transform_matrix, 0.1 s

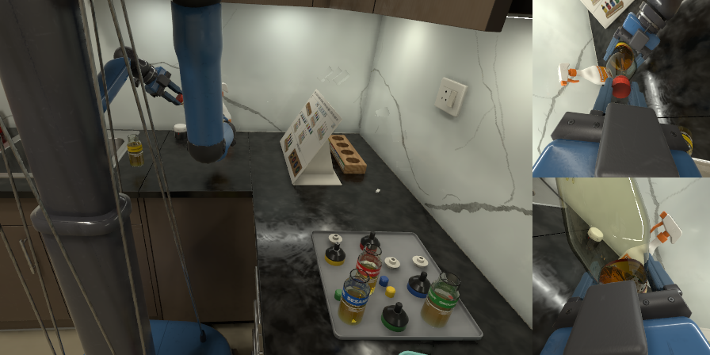R 622 -132 160, 89 43 -14, 38 -54 75, 78. L 540 -37 271, 42 -61 -67, -67 29 -68, 31. Base. Camera -675 -368 616, 88 -1 -48, 1 -100 5
right matrix: -0.244 0.379 0.893 0.622 0.721 -0.544 0.429 -0.132 0.648 0.748 -0.141 0.160; gripper: 0.078
left matrix: -0.609 -0.673 0.420 0.540 -0.738 0.286 -0.611 -0.037 0.291 -0.682 -0.671 0.271; gripper: 0.031
base: 0.000 0.000 0.000

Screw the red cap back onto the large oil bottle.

right matrix: -0.246 0.379 0.892 0.621 0.719 -0.546 0.430 -0.132 0.650 0.747 -0.138 0.161; gripper: 0.074
left matrix: -0.303 -0.858 0.416 0.541 -0.788 -0.019 -0.615 -0.037 0.536 -0.514 -0.670 0.271; gripper: 0.044
